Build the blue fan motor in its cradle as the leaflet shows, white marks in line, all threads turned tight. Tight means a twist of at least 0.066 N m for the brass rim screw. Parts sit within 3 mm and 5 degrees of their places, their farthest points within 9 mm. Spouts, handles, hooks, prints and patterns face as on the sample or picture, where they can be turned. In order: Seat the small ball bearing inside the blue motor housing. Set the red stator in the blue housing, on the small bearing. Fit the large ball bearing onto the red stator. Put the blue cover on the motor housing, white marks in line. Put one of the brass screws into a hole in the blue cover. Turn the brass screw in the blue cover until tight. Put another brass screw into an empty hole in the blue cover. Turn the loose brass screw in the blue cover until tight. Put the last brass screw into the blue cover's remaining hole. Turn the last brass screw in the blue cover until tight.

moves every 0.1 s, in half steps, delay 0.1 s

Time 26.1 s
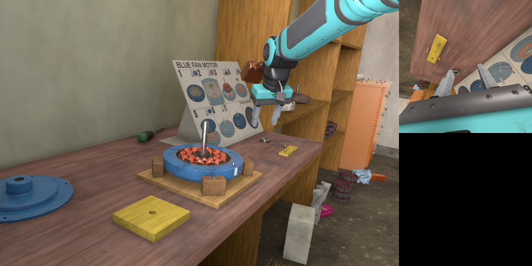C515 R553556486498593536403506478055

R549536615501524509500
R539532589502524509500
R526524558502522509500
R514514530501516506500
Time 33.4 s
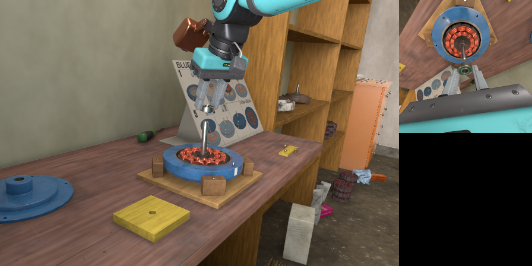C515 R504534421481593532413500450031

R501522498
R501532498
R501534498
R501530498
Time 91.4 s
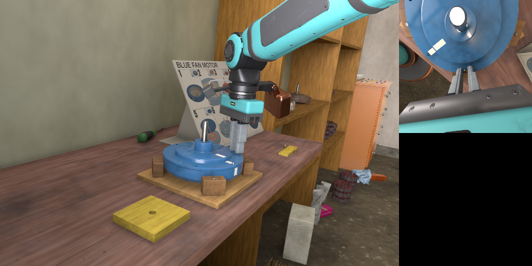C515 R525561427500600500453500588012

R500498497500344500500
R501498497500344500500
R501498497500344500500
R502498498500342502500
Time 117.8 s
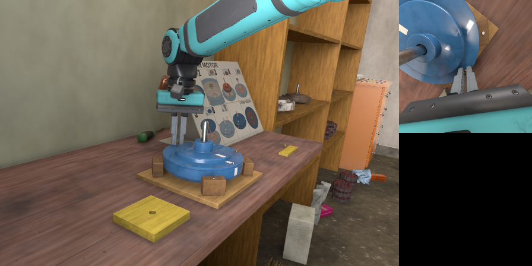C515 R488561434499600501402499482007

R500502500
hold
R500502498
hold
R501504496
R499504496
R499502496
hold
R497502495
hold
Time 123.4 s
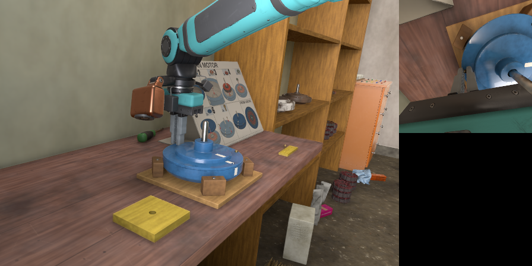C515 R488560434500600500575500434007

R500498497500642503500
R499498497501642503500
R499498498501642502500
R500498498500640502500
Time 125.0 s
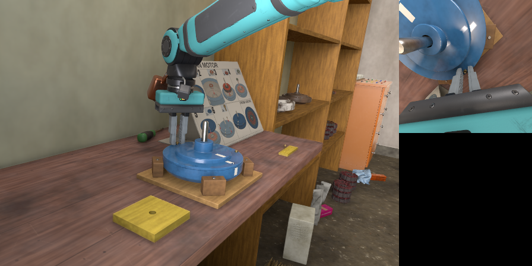C515 R488561434499600500410500457013

R501498498501362498500
R500498497501360499500
R501496497500360500500
R501496497500360500500
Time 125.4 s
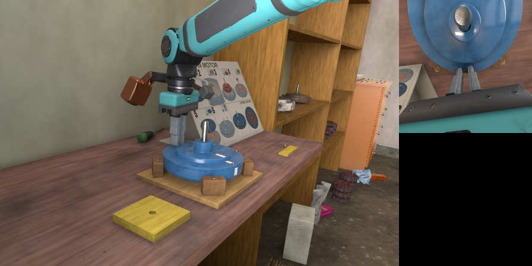C515 R488561434500600501460501408013

R502496498500360498500
R500498498500358498500
R500498498500358498500
R501498498501358498500
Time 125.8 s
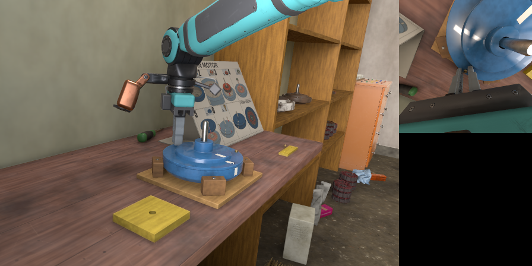C515 R488560434499600501534501406013

R501498498501360498500
R500496497501360499500
R500496497502362499500
R501496497500370500500
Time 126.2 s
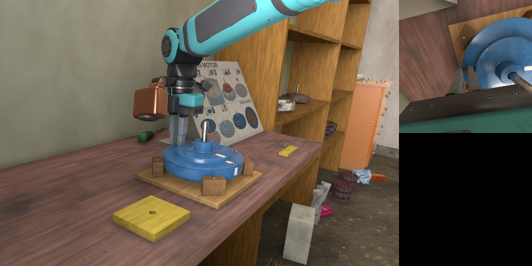C515 R488561434499600501589501454013

R501498498499384498500
R500498498500420498500
R500498498500454498500
hold
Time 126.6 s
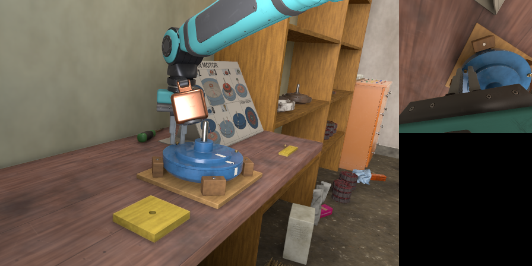C515 R488561434499600500599501516013

hold
hold
hold
R500498498500532500487
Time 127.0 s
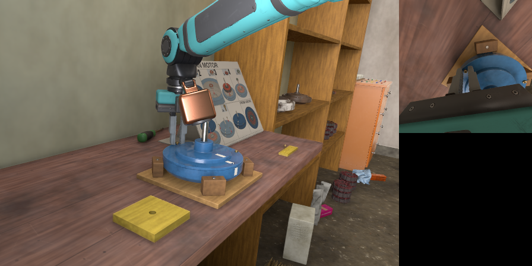C515 R488561434500600500597500525013

R500498498500564500500
R500498498500600502500
R500498498500620502500
R500498498500634502500
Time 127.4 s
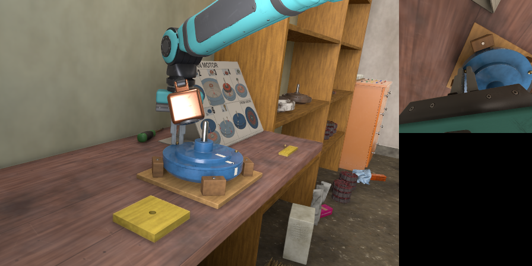C515 R488561434500600500600500499007

R500498498500638502500
R499498498501640502500
R501498497501640502500
R500498497500640503500
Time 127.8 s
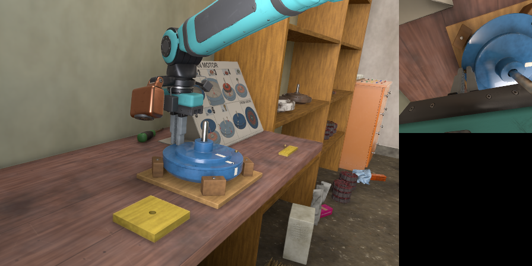C515 R488561434500600501575500434007

R500498497500640503500
R499498497499640502500
R501496498499640502500
R500496498500642502500
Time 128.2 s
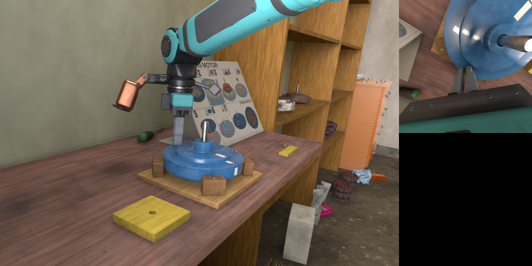C515 R488561434500600501510501400007

R500496498500642502500
R499496498501642502500
R499496498501638502500
R500496497501630502500
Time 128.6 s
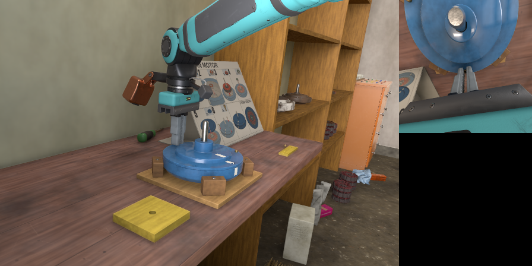C515 R488561434500600500439500421007

R500496497501614501500
R499496497500580500500
R499496497500540500510
R501496498500488500506
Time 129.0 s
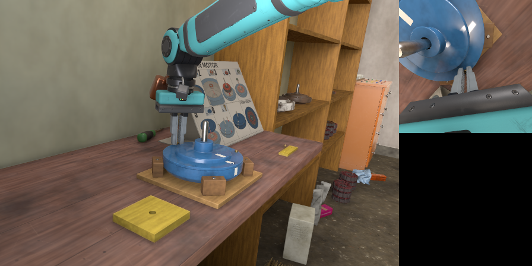C515 R488561434499600501404500472007

R500496498502444500500
R500498498502404500500
R501498498501380498500
R501498498501366498500
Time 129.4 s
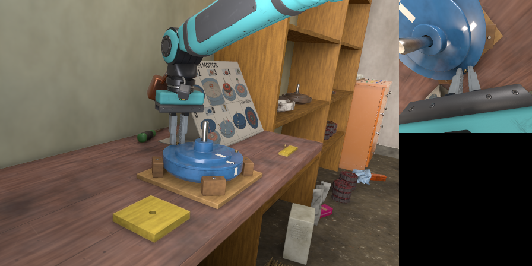C515 R488560434499600501410500457013

R501498498501362498500
R500498497500360500500
R501498497500360500500
R501498497500360500500
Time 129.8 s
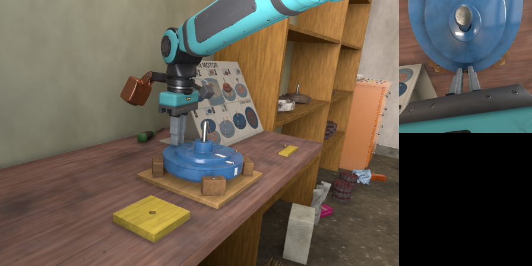C515 R488561434500600501452501412013

R502496498500360500500
R500496498500360498500
R500496498500360498500
R501498498501358498500
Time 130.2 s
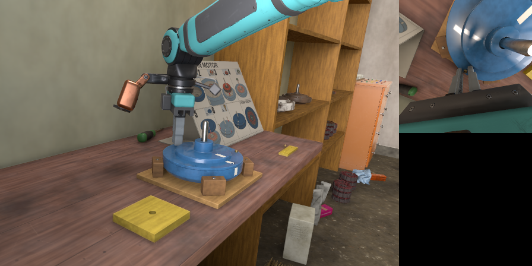C515 R488560434499600501534501406013

R501498498501358498500
R500498497501358498500
R500498497502362499500
R501498497500370500500
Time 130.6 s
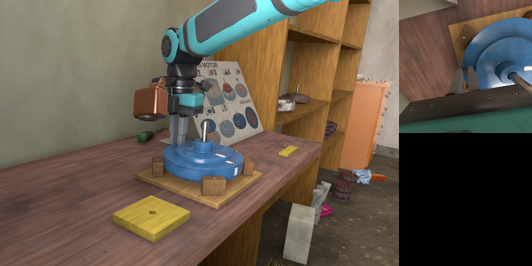C515 R488561434499600501589501455013

R501496498499386498500
R500496498500420498500
R500496498500454498500
hold
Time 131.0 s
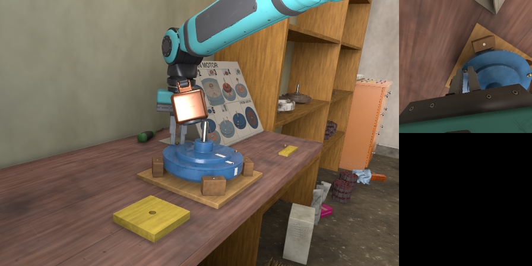C515 R488560434499600500599501516013

hold
hold
hold
R500498498500532500487
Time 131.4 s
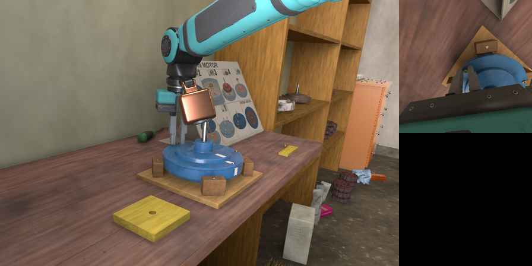C515 R488560434500600500597500525013

R500498498500564502500
R500498498500600502500
R500498498500622502500
R500498496500632502500
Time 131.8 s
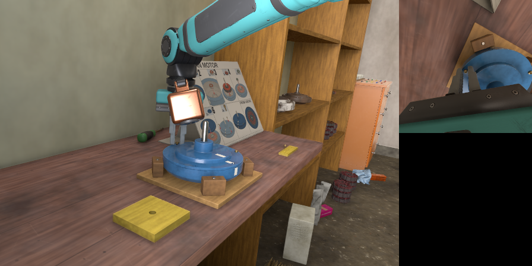C515 R488561434500600500600500499013

R499498496500638502500
R499498498501640502500
R501498497501640502500
R500496497500640503500
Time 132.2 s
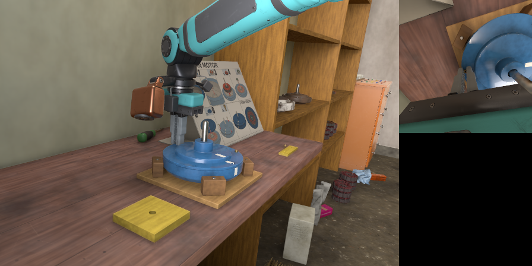C515 R488561434500600501575501434007

R500496497499640502500
R499496497499640502500
R499496498499642502500
R500496498500642502500
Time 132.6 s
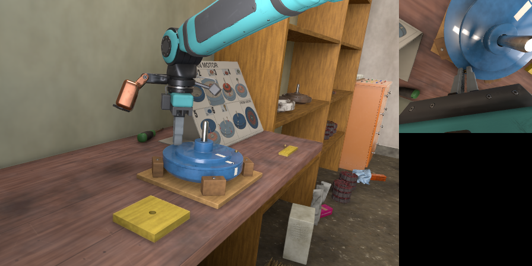C515 R488561434500600500510500400007

R500496498500642502500
R499496498501640502500
R499496498501638502500
R500496497501630502500
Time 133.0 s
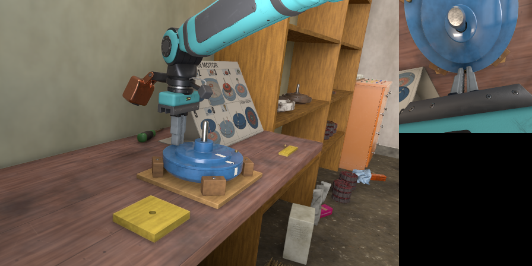C515 R488561434500600500447500416007

R500496497501614501500
R499496497502580501500
R499496497500540500510
R501496498500488500506
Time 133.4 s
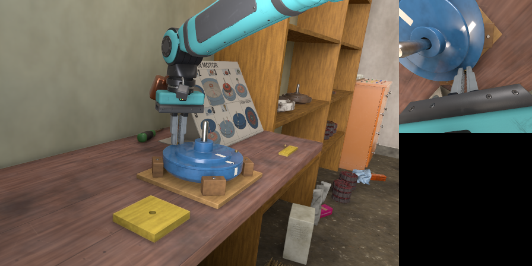C515 R488561434499600501404500472007

R500498498500444500500
R500498498500404500500
R501498498503380499500
R501498498503368499500
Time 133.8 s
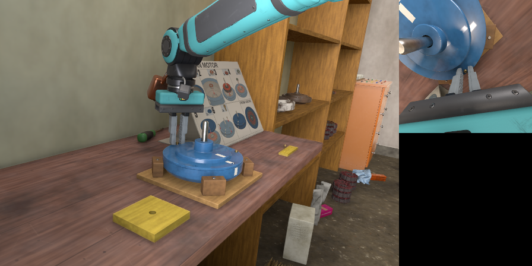C515 R488561434499600500410500457013

R501496498501362498500
R500496497500360500500
R501496497500360500500
R501498497500360500500
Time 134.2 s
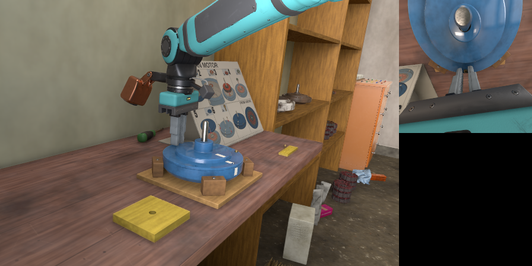C515 R488560434500600501452501412013

R502498498502360500500
R500498498502358498500
R500498498500358498500
R501498498501358498500
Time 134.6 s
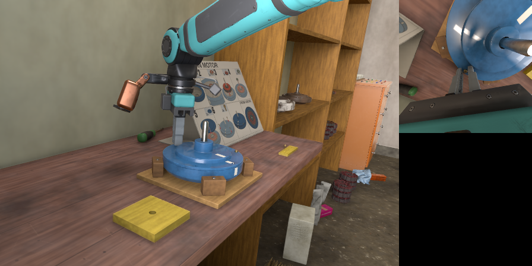C515 R488561434499600501525501403013

R501498498501360498500
R500496497501360499500
R500496497500362497500
R501496497501370497500
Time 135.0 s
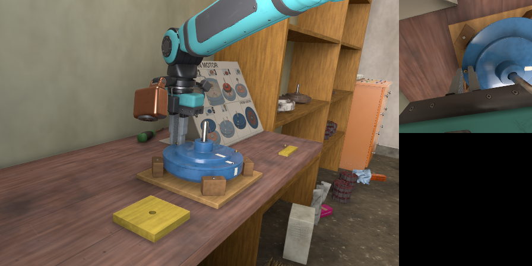C515 R488561434499600501589501455013

R501498498499384498500
R500498498500420500500
R500498498500454500500
hold
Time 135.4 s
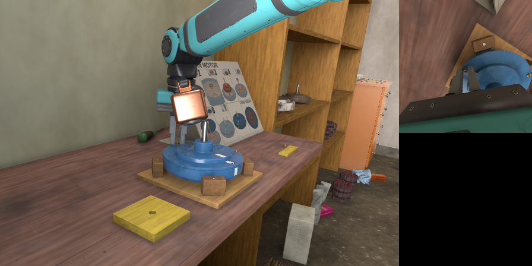C515 R488560434499600501599501512013

hold
hold
hold
R500496498500532500487
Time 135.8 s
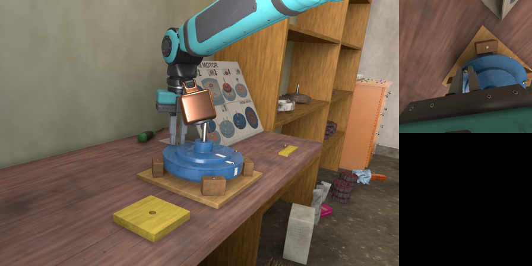C515 R488561434499600501597501525013

R500496498500564500500
R500498498500600500500
R501498496500622500500
R500498496500632502500
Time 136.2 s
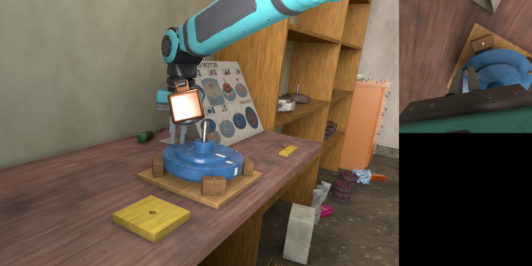C515 R488560434500600501600500499013

R499498496500638502500
R501498497499640503500
R501498497499640503500
R500498497500640503500
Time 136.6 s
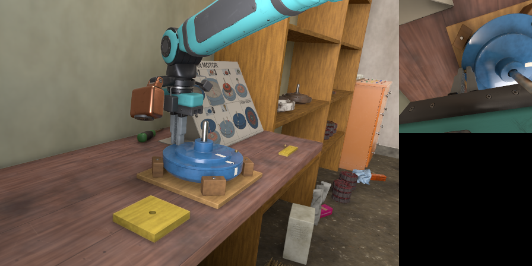C515 R488561434500600501575500434007

R500498497500640503500
R499498497501640503500
R499498498499642502500
R500498498500642502500
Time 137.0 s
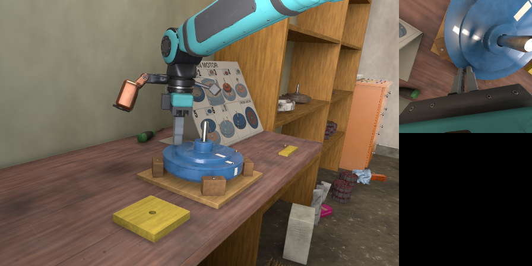C515 R488561434500600500510500400007

R500496498500642502500
R499496498501640502500
R499496498501638502500
R500496497501630502500
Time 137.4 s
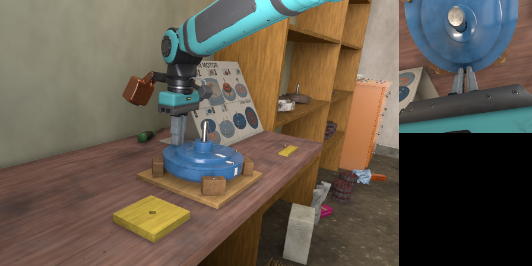C515 R488561434500600500439500421007

R500496497501614501500
R499496497502580501500
R499496497500540500510
R501496498500488500506
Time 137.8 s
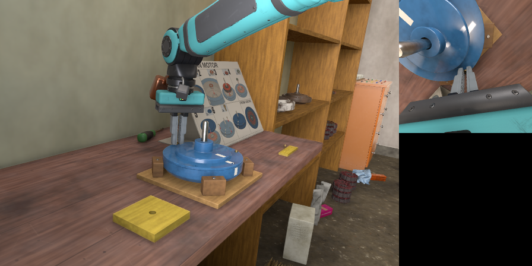C515 R488561434499600500404499472007

R500496498500444500500
R500498498502404500500
R501498498503380499500
R501498498503368499500
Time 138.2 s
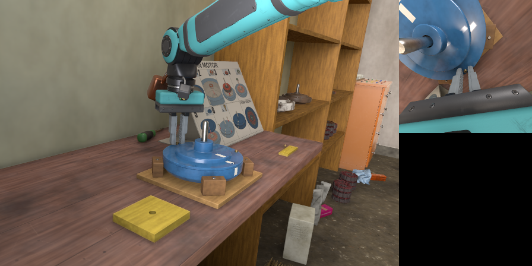C515 R488560434499600500410500457013

R501498498501362498500
R500498497501360499500
R501498497500360500500
R501496497500360500500
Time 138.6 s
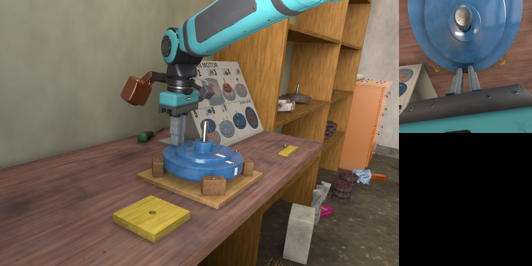C515 R488561434500600501452501412013

R502496498500360498500
R500496498500358498500
R500498498500358498500
R501498498501358498500
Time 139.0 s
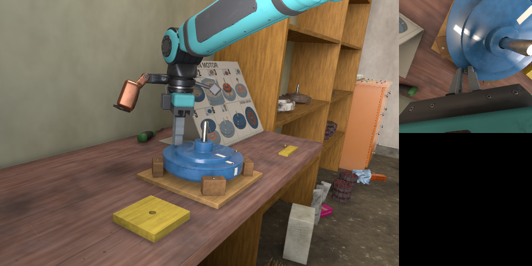C515 R488560434499600501534501406013

R501498498501360498500
R500498497501360499500
R500498497502362499500
R501498497500370500500
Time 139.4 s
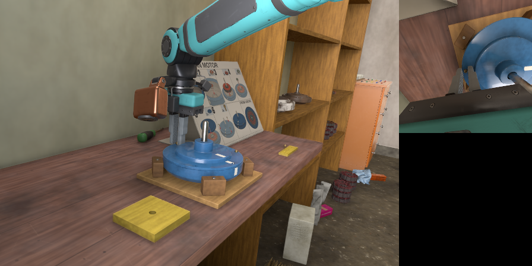C515 R488561434499600501584501447013

R501496498499386498500
R500496498500420498500
R500496498500454498500
hold
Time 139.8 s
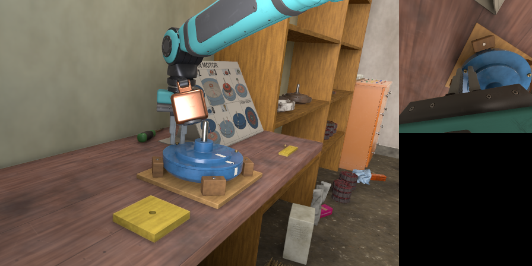C515 R488561434499600500599501516013

hold
hold
hold
R500498498500532500487
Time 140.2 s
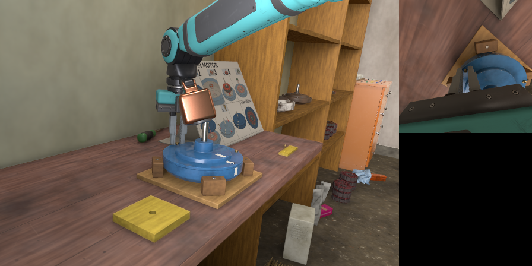C515 R488560434500600500597500525013

R500498498500564500500
R500498498500600502500
R500498498500620502500
R500498498500634502500
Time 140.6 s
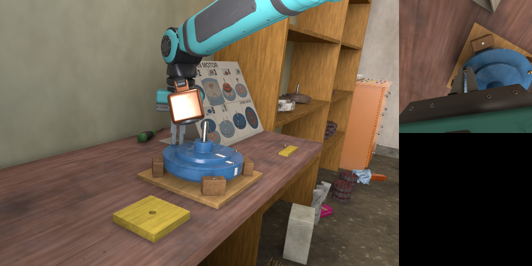C515 R488560434500600500600500500007

R500498498500638502500
R499498498501640502500
R501498497499640503500
R500498497500640503500
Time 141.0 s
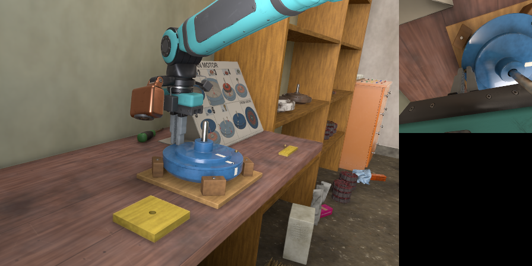C515 R488560434500600501575500434007

R500498497500640503500
R501498498501640503500
R501498498499642502500
R500498498500642502500
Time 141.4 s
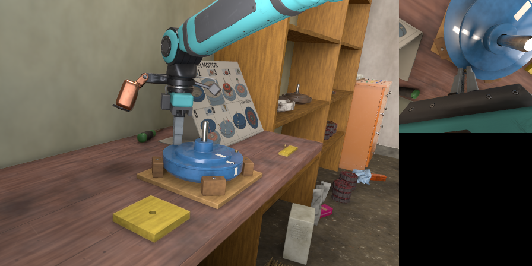C515 R488560434500600500510500400007

R500498498500642502500
R499498498500640500500
R501498497500638500500
R500498497500630500500
